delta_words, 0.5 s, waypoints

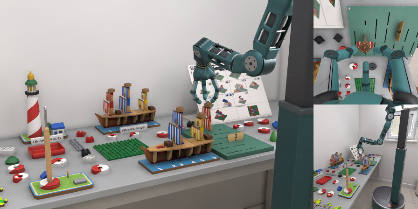R 209 417 1704, 11 99 6, -3 6 -100, 45, tips 0 -32 152, 26 15 151, -27 16 152. Base. Camera 1342, 0 25 97, 100 -1 0

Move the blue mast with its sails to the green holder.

R left 91 up 82 near 158 ccw 4 tipleft 7 open 3t500499500i502501501m499500500 B500500500
